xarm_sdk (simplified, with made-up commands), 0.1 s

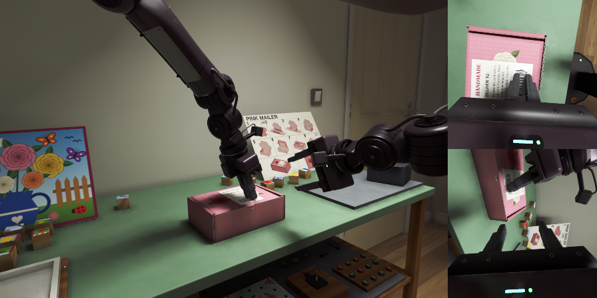R 352 -113 151, 91 2 -42, 42 1 91, 60. L 452 -43 84, 2 -35 -94, -100 -3 -1, 10. Base. Camera -93 346 323, 85 -49 -17, -50 -86 -3
right.set_servo_cartesian([352.1, -113.4, 150.8, 114.9, 0.1, 91.6])
right.set_gripper_position(466)
left.set_servo_cartesian([452.5, -43.0, 83.6, -179.6, -20.4, -88.5])
left.set_gripper_position(77)
base.move(0.0, 0.0, 0.0)

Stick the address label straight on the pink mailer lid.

right.set_servo_cartesian([353.1, -113.7, 150.5, 115.0, 0.0, 91.6])
left.set_servo_cartesian([452.3, -42.1, 87.8, -179.0, -19.9, -88.7])
left.set_gripper_position(193)
